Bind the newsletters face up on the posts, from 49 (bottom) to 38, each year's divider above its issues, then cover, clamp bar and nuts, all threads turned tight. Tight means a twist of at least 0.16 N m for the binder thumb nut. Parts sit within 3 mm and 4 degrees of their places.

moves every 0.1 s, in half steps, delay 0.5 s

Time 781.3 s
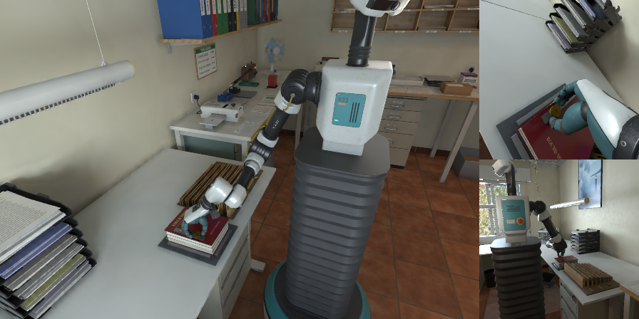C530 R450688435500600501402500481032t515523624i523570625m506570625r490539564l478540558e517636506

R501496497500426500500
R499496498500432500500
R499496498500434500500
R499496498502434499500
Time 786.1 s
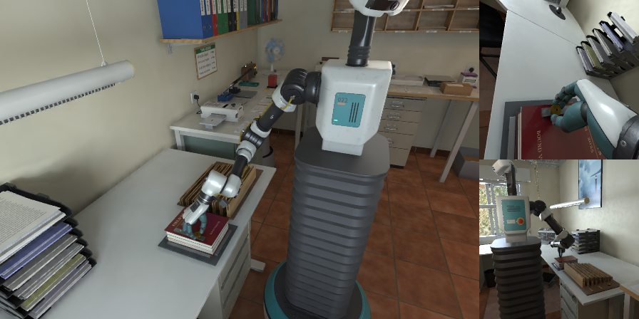C530 R450688435500600499412500453017t514530624i524563625m506562625r490543556l478541551e509626518

R499496498503608501500
R499496498503586501500
R500494500502558499500
R500494500502530499500t506522493i499490497m500492497
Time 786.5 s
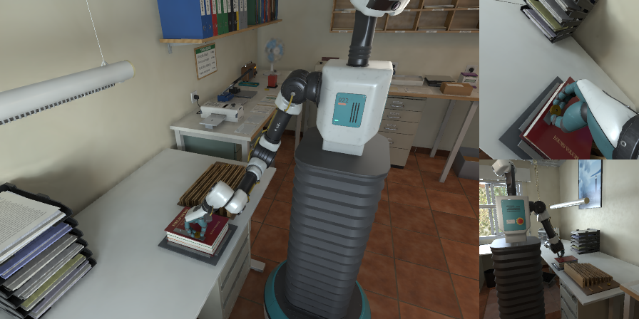C530 R450688435500600499404500527018t514529624i523562625m506561625r490543556l478541551e519638499

hold
hold
Rt505520494i498491497m499492497
R498496501502498499500t502509498i499496499m500497499
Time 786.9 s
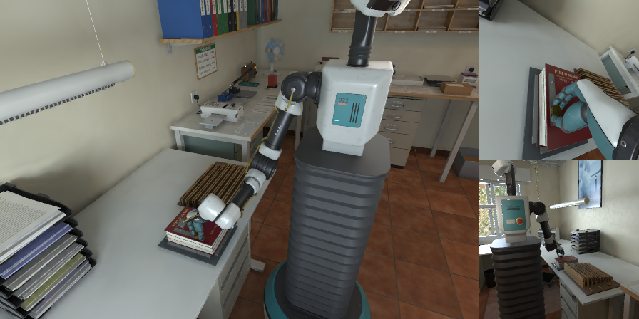C530 R450688434499600500440500580018t513529624i523562625m506562625r490543556l478541551e518639478

R498496501502492499500t499500500i500501500m500501500
R500496500500484500500t500498500i500503500m500503500
R500496500499468498500t500496500i500505500m500505500
R501498502501450497500t501495500i500507500m500507500r500498502l500499502
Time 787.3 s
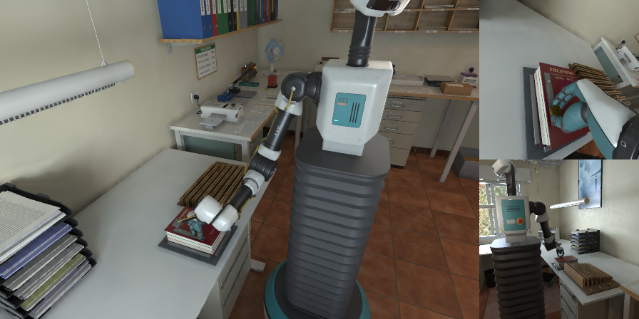C530 R450688434499600500447500585018t513529624i524562625m507562625r490543556l478541551e516638475

R501498502502424499500t502496500i500505500m500505500r500498506l500498505
R503498501500402500500t502499500r500500505l500499504
R503498501500388500500r500500503
R503496501500382500500r500500502l501500502
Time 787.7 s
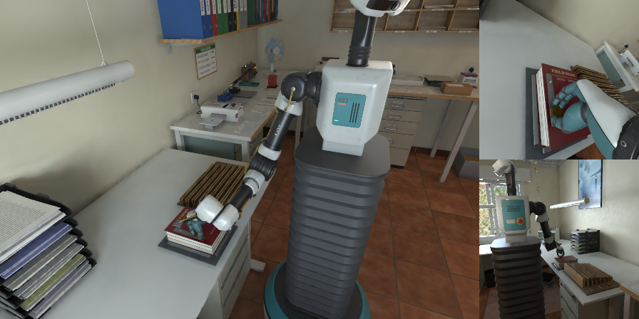C530 R450688434499600500441499581022t513527625i524564625m506564625r490543556l478541551e517638476

R503498498500384500500r500500502
R503498498500384500500r500500503l500500502
R503498498499384498500l500500502
R502496499499386498500r500500502
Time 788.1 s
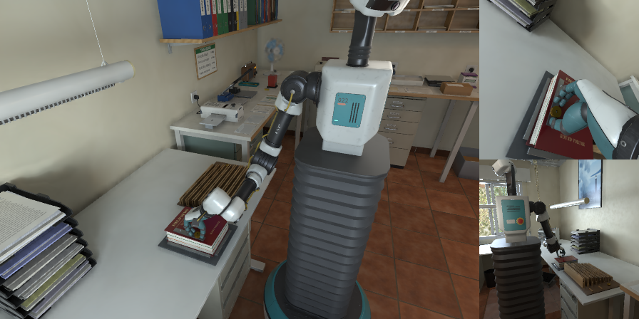C530 R449688434500600500408500539032t514523625i524570625m506570625r490541561l478540555e519640488

R501496497497398499500
R501496497497412499500r500499501l501500501
R501498497499420498500r500499501
R502498499501426497500l500499501
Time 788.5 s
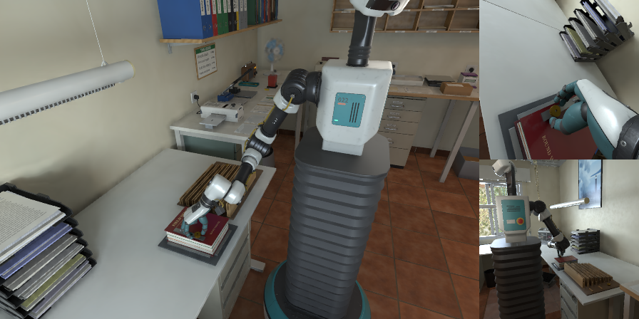C530 R450688435499600501408500462031t515523625i524570625m506570625r490541564l478540558e514633511

R500498500501432497500
R499496498500434500500
R499496498500434500500
R502494499499432498500
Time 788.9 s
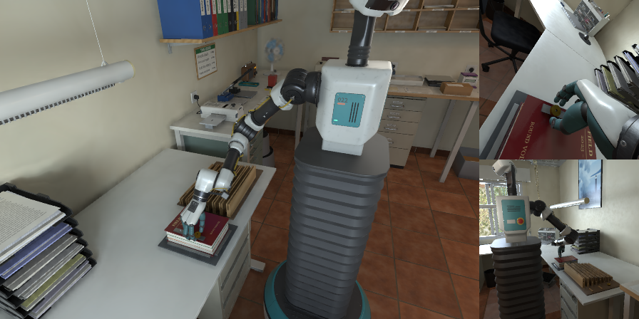C530 R450688434499600500451500413031t515523625i524570625m506570625r490541565l479540559e500618523

R503494498501428497500
R503496498501422497500
R503496498502408499500
R503496498500396500500
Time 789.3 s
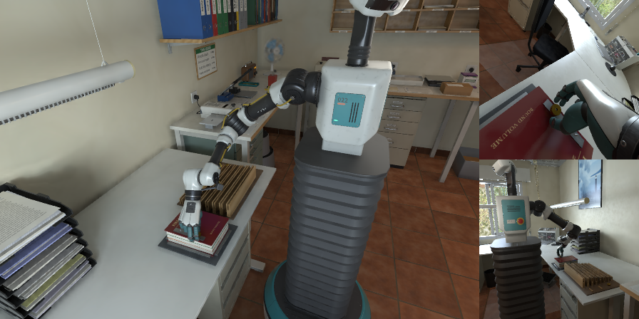C530 R450688434499600501496500400031t515523625i524570625m506570625r490540566l478539560e490609521

R503496498502388499500
R505496497501392497500
R505494497503414498500
R504494500503442498500
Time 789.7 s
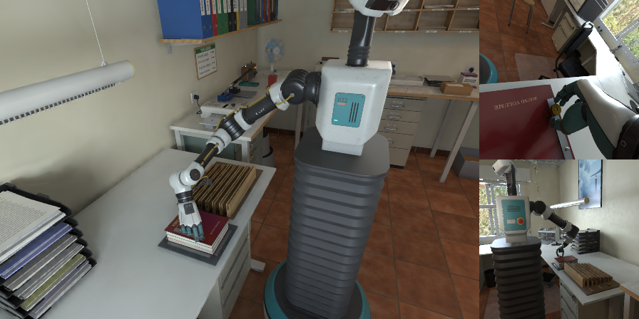C530 R450688435499600500545501410031t515524625i524570625m506570625r490540566l478539560e486610512

R504496502503470501500
hold
hold
hold
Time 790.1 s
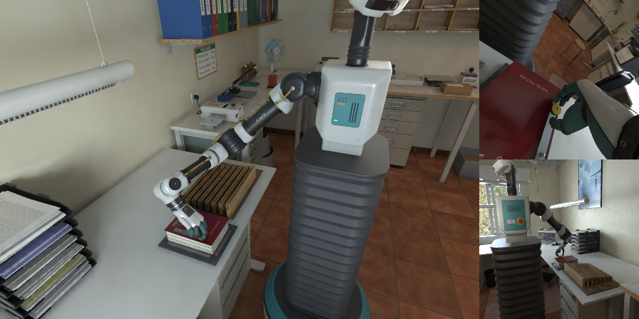C530 R450688434499600499592500462031t515524625i524570625m506570625r490540566l478539560e487618490

Rt500503500i500497500m500498500
Rt500506500i500495500m500495500
R503496501500502500500i500495500
R503496501t500505500i500495500m500495500
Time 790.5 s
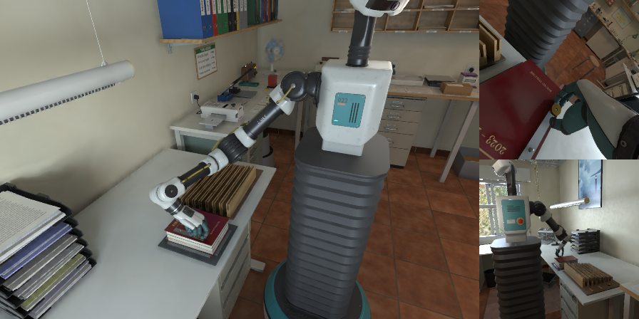C530 R450688434500600499598500480031t515524625i524570625m506570625r490540566l478539560e488619480

R503496501500502500500t500500499i500495500m500495500
R503496501500504500500i500499500m500495500
R503496501500510500500t501506499i499497499m500498499
R501496502500518500500t502518495i499492497m500495497r500500498l501501498
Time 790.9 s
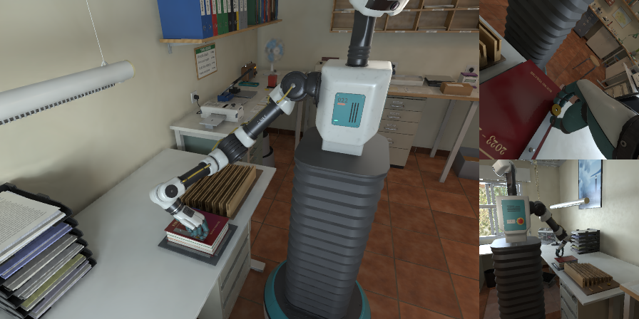C530 R450688434500600500598500480024t515527625i524566625m506567625r490540566l478539560e488619480

R501496502501536502500t502523493i498489496m500493496r500500497
R503496501500558500500m500492496l501501497
R503496501500582500500i498489497r500500497
R502496499498600501500t504522493i498488497m499490496r500500497l501500498
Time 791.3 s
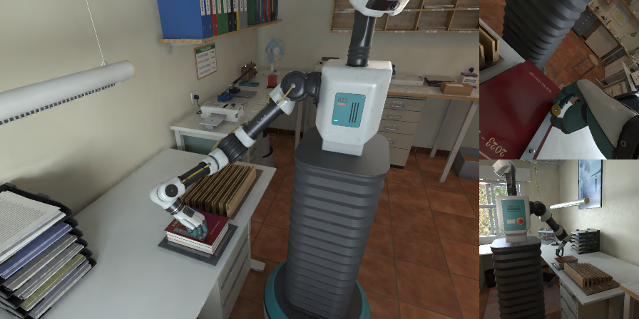C530 R450688434500600500597500477021t515527624i524564626m506563626r490540566l478539560e488619480

R502496499498604501500t504524492i498487496m499489496l500500498
R502496499498600501500t505527490i497485495m499488495r500500497l500500498
R502496499498590501500l500500498
R501496497498578501500r500501497l500501498
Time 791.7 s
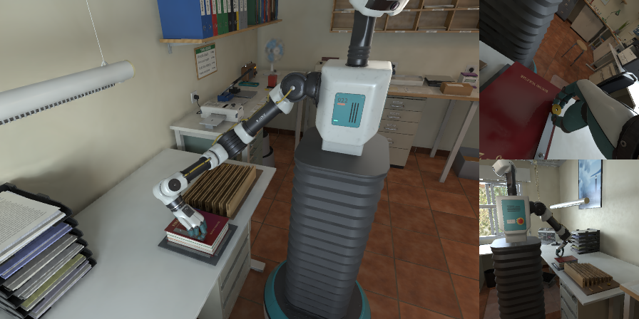C530 R450688434500600501587501450017t514531624i524563625m506563625r490540563l479540557e487618488

R501498497498572501500l500501498
R501498497498568501500
R501496497498568501500r500501498l500501498
R501496497498568501500
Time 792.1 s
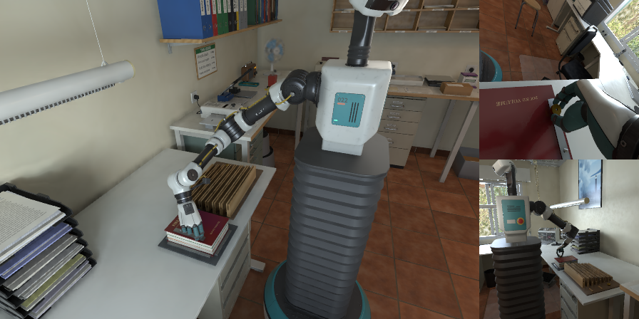C530 R450688435500600501536501407017t514531624i524563626m506562625r490540560l479540555e486611510

R500496496498568501500
R500496496500574500500r499502499
R498496497501580502500
R498498497501590502500t510528489
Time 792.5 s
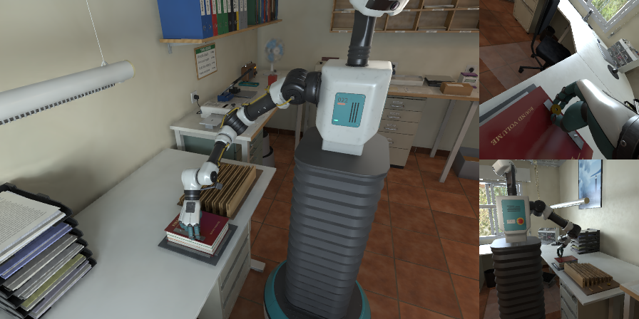C530 R450688435500600500489500401017t515531624i524563626m506562625r490541557l478541552e490609520

R499498498501600502500
R501496497500610500500
R502496496500616500500t514527489i497485494m500493497
R502496492500618500500t515525490i497484494m500497499
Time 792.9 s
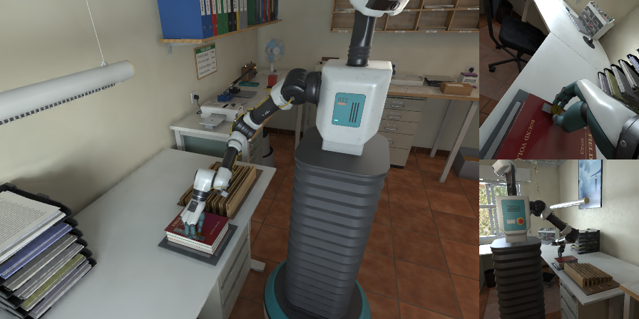C530 R450688434501600500445500417016t510531624i524562625m506562625r490543556l478542551e499616523

R503494489501616502500t510524491i498484495m500496499
R502494487500614500500
R503494485500614500500m500495498
R504498486502606499500t510515494i498487495m500491497
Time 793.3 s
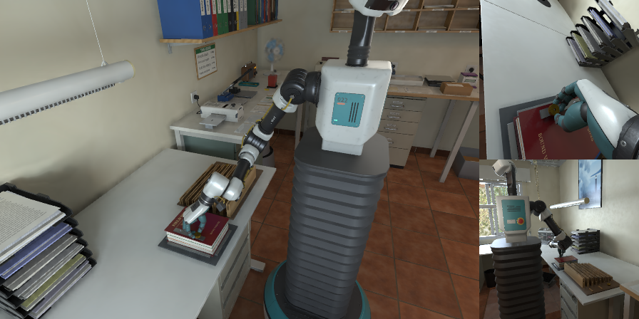C530 R449688436500600500405500470009t507535623i524563625m505555622r490543556l478542551e512630515

R504496486500586500500
R504496486499556498500t512513495i497488496
R504494486499528498500t513512496m499488495
Rm499487494
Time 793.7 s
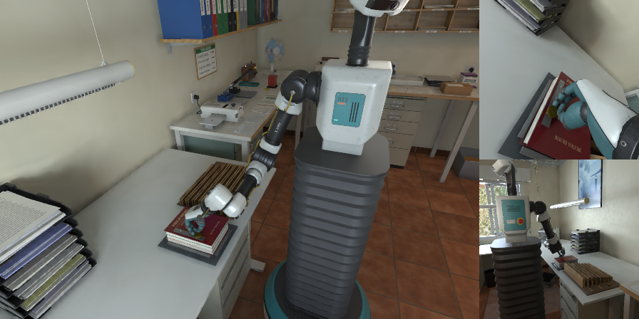C530 R449688436499600499411500546000t506546619i524558625m506556623r490543556l478542551e519639493

R501494486499502498500t513511496i498487495m499486494
R502496487t513512496
Rt512512495
Rt511507498i498490496m498489495r500499501l500500501
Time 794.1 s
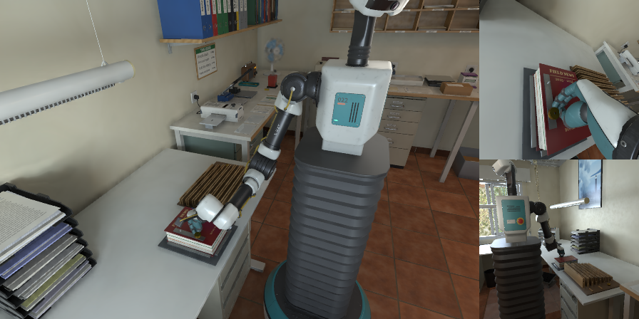C530 R450688436499600501445499584000t504551617i523555625m507558625r490543556l478542551e517639477

Rt508491503i499501499m499499498r500500503
R501498486499494498500t505477505i501512500m500509499r500499506l501497505
R501498486497486499500t504473506i501512500m500511500r500498506l501498504
R502498487498476501500t506469507i500512501r500499504
R501502490498464501500t510469506m499505500r500500502l500500502
R501508495501446502500t514475504i500502500m499502500r500500502
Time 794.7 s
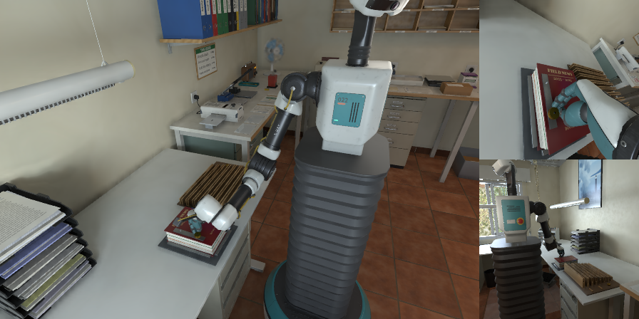C530 R450688436499600501447499585000t505552618i524556625m508558625r490543556l478542551e516638475

R502502499502426503500t511492501r500500502l500500502
R504498502501414506500t503505501r500500502
R505496504501410506500t498510500r500500502l501500502
R504498502500410507500
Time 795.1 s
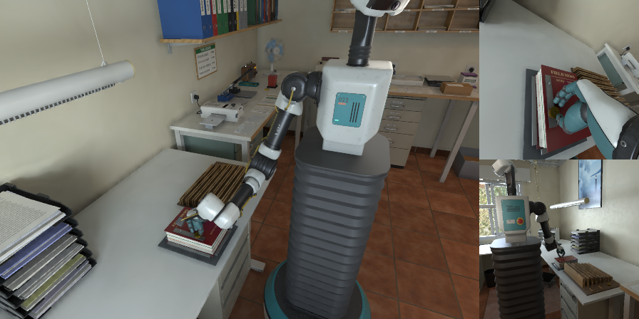C530 R450687435498600500438499579025t506529623i524569625m507569625r490541562l478540556e517639477

R503498501500410507500r500499501
R503500501500410507500
R503498501501412506500
R503498501501410506500t500501500
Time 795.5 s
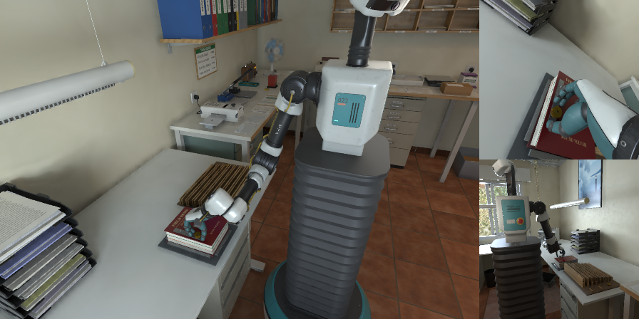C530 R450688434495600499409496541038t517517625i524570625m507570625r490541565l478540558e521640489

R502498499501412506500
R502498499500424504500
R502498499499444503500
R502496499498468501500
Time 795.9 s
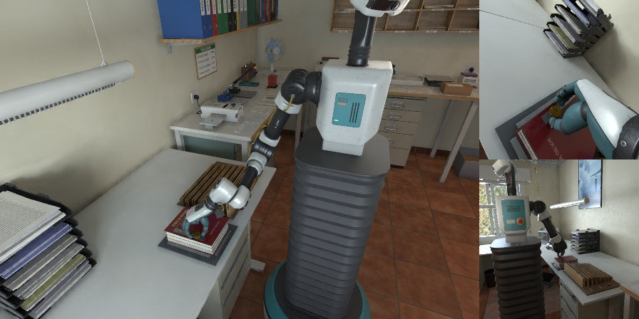C530 R450688435492600496402491482032t515523625i524570625m507570625r490540566l479539559e520636508

R500498500498486501500
hold
hold
hold
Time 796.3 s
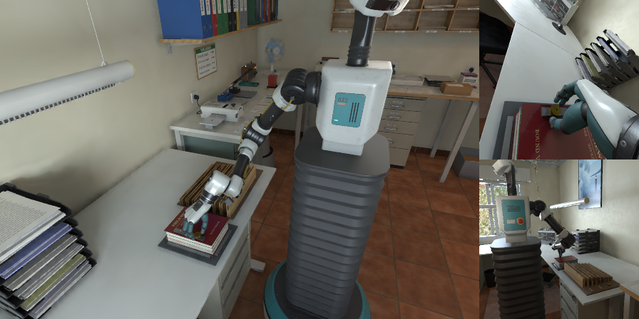C530 R450688435491599492426488434031t515524625i524570625m507570625r490540566l479539559e510625522

hold
hold
R501498497
R500500496
hold
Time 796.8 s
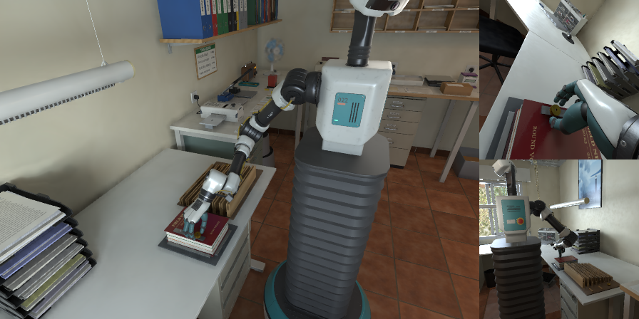C530 R450688435491599490433487427031t515524625i524570625m507570625r490540566l479539559e507621525

R501498497
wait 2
R503498498502500499500t500506500i500495500m500495500
R504496500
R504496500502500499500t500506500i500495500m500495500
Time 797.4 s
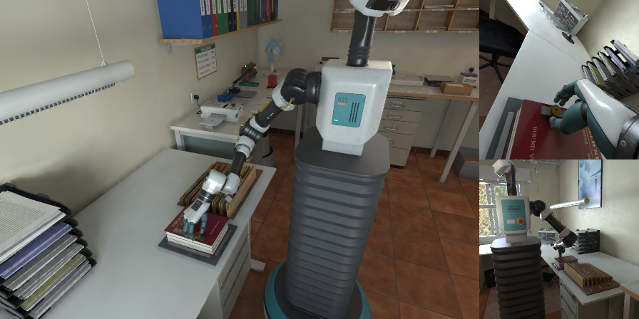C530 R450689434491599491433487427031t515524625i524570625m507570625r490540566l479539559e507622525

Rt500500499i500495500m500495500
Ri500495500m500495500
Ri499500500m500495500
Rt500506499i499497499m500498499
R502498499t501517496i498492497m499494497r500500498l500500499
Rt502522494i498489497m499492496r500500497l500500497
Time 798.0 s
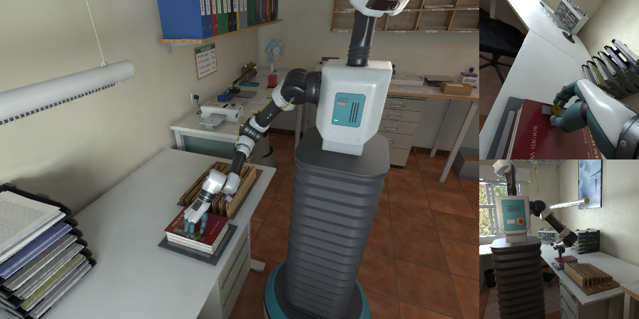C530 R450689435492599491433488427023t515528625i524565625m507566625r490540566l479539559e507621525

R502498499500502500500t502520494l501500497
R501498497500506500500i499489496m500491496r500500497
R501498497500512500500r500500497l501501498
R501496497500516500500l500500498
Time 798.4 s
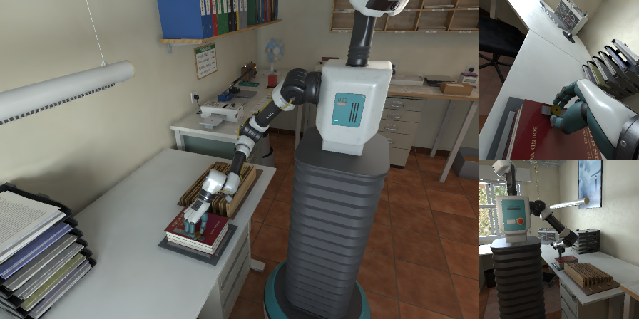C530 R450689434492599491433488427020t515528624i524563625m507562625r490540566l479539559e507621525

R501496497501518502500i498490497r500500497l500500498
R501496497501520502500l500500498
R502496499500520500500r500501497l500501498
R502498499500518500500t504522493i497489497m499490496l500501498
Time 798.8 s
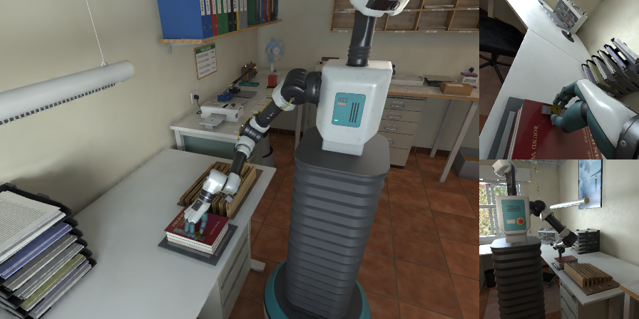C530 R450689435492599492431488428017t515529624i524563625m506561625r490540562l479539556e507622525

R502498499500516500500t505524491i497487496m499489495r500501498
R502498499501514502500t506527490i497486495m499487494r500501498l500501499
R500498500501514502500t508527490l500501499
R500498500500514500500r500501499
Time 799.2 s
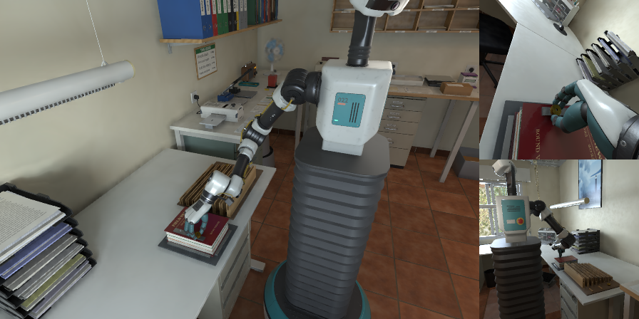C530 R450689435491599493423488437017t513530624i525562625m506562625r490540559l479540553e510625523

R500498500500514500500r500502499
R500498500500514500500
R501498497500516500500
R501496497500514500500
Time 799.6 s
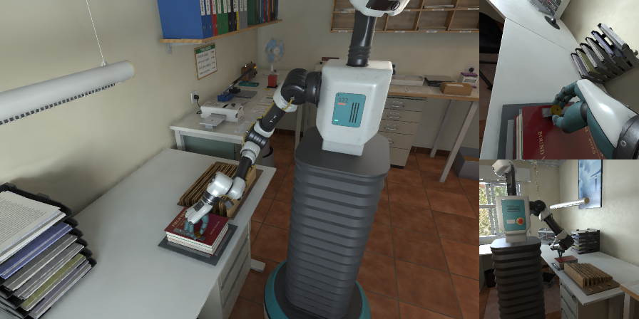C530 R450689434490599494417488446017t511530624i524562625m506562625r490541557l478541551e513628521

R501496497500514500500t510527489i496485494m500490495
R502496496501514502500
R502496496501514502500
R501496495500514500500
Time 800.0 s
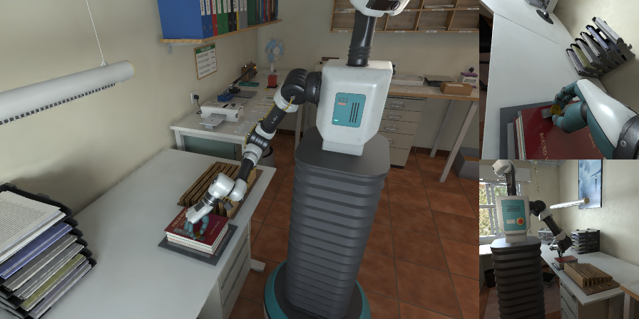C530 R450689435490599495412488454016t511530624i525562625m505560624r490543556l478542551e515630519

R501496495500514500500
R501496495498514501500t511526490i498483494m500491496
R502496496498514501500
R501496495500514500500
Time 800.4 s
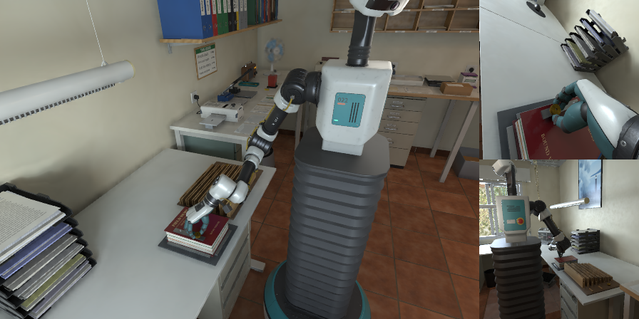C530 R450689435489599496408488462015t512531623i523563625m506559624r490543556l478542551e517632516

R501496495500514500500t513526490
R501496495500514500500
R501496495500514500500
R501496495500514500500t514526490
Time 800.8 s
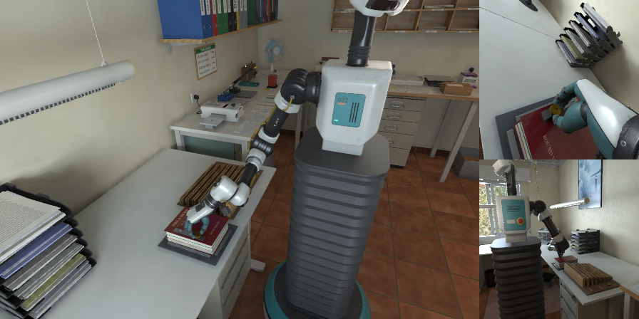C530 R450689435488599497405488470015t511531623i524562625m506560624r490543556l478542551e519634513

R501496495498516501500
R501496495498516501500t515527489i496483493
R500496493500514500500
R502496492500514500500t516527489i495482493m499494498
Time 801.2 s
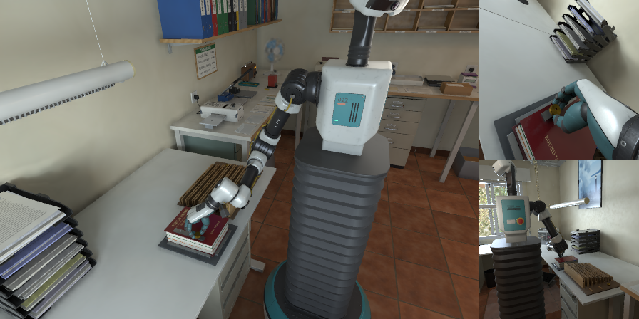C530 R450689435488599498403488479015t510531623i525562625m506560624r490543556l478542551e520635511

R503496489498514501500t515526489m500497499
R502496487498514501500
R500496488498514501500
R500496488498514501500
